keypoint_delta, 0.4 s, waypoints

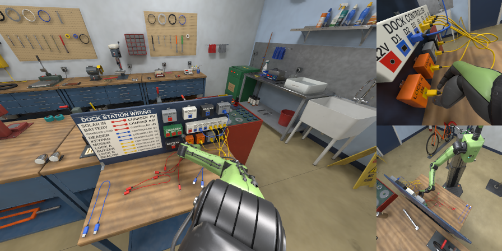R 24 656 651, -28 65 70, 96 22 18, 10, tips 15 29 124, 15 65 125, 6 44 74, -10 40 66. Base. Head -60 36. Camera 750, 0 58 81, 100 0 0

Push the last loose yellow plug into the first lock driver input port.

R500500500505501501496499499t500499500i500492500m500499501r500499500 B500500500
